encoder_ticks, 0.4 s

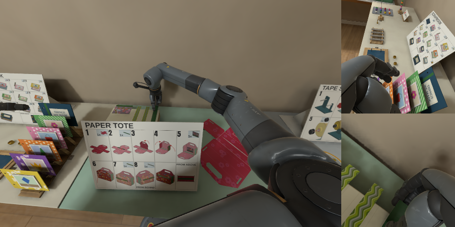R joints 72 34 -59 57 -116 82 -125, 657 -72 76, -36 13 -93, 87 -31 -38, 26, tips 17 25 124, 25 68 124, 6 68 124, -13 40 67. L joints -37 94 66 125 -105 88 -53, 458 353 345, 64 -28 -72, -16 -96 23, 96, tips 17 13 122, 29 -106 123, 6 -107 125, -18 -107 121. Torso joints 627. Base. Head -16 46. Camera 128 -22 563, 67 -19 -72, -28 -96 0
2867,2434,1373,2694,725,2984,622,26,17,25,124,25,68,124,6,68,124,-13,40,67,1631,3121,2801,3476,859,3048,1445,96,17,13,122,29,-106,123,6,-107,125,-18,-107,121,627,0,0,2048,1864,2572

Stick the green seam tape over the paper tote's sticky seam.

2873,2429,1374,2675,727,2982,609,15,17,32,124,25,62,124,6,62,124,-13,40,67,1631,3121,2801,3475,859,3048,1445,96,17,13,122,29,-106,124,6,-107,125,-18,-107,121,627,0,0,2048,1864,2572
